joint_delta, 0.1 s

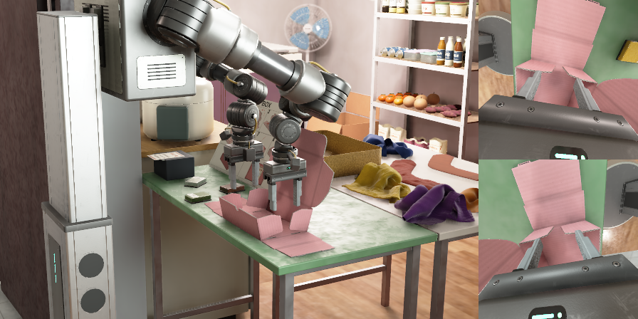R joints 61 12 -93 88 -79 -29 74, 438 -82 98, 2 0 -100, -100 0 -2, 64. L joints 64 22 -99 94 -72 -26 70, 441 151 98, 2 0 -100, 100 -1 2, 64. Torso joints 889. Base. Camera -597 -1702 707, 47 85 -24, 88 -48 0

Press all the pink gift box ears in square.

R510497475496522511501511 L496499498492507498492514 B500500500
